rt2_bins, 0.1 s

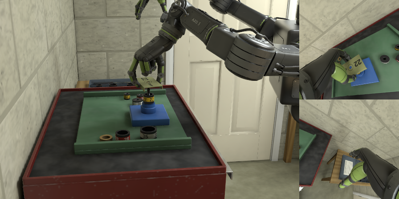R 563 -175 273, 0 0 -100, 100 0 0, 96, tips 15 -12 123, 21 106 124, 4 106 125, -13 107 122, -28 104 102. L 507 262 131, 0 -3 -100, -88 -47 1, 50, tips 15 -13 124, 24 -78 126, 7 -78 125, -10 -42 56, -22 -41 51. Base. Camera 324 1300 431, 16 -93 -32, -99 -17 0

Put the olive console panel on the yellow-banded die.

0 128 128 128 128 128 128 0 128 128 128 128 128 128 128 128 128 128 128 128 128 128 128 128 128 124 128 128 128 160 128 128 128 128 128 128 128 128 128 128 128 128 128 128 128 128 128 128
